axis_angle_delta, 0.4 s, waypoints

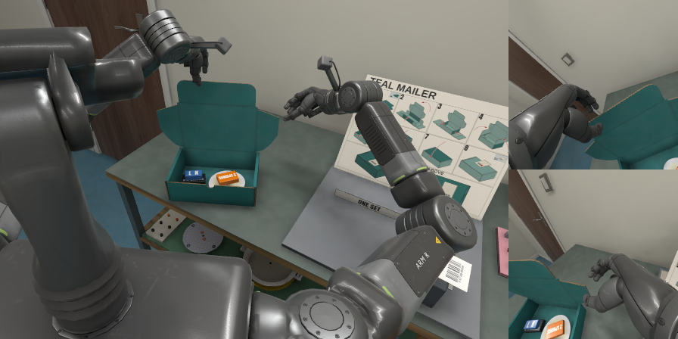R 662 -199 1025, 9 74 -66, 99 -13 0, 34, tips 14 22 125, 24 72 125, 6 71 125, -10 40 66, -21 39 60. L 647 37 1124, 38 1 -93, -93 -1 -38, 29, tips 15 -25 124, 23 -68 125, 6 -69 125, -10 -40 66, -22 -39 60. Base. Camera -83 -154 1441, 76 5 -65, 8 -100 3

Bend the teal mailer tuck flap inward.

right position: 0.2 0.4 -0.3; rotation: -0.40 0.91 -0.06 0.1; gripper: 3.4; thumb: 0.0 0.0 0.0; middle: 0.0 0.0 0.0; ring: 0.0 0.0 0.0; little: 0.0 0.0 0.0
left position: 0.3 0.3 -0.2; rotation: -0.21 0.98 0.02 0.1; gripper: 2.9; thumb: 0.0 0.0 0.0; middle: 0.0 0.0 0.0; ring: 0.0 0.0 0.1; little: 0.0 0.0 0.1
base: 0.0 0.0 0.0
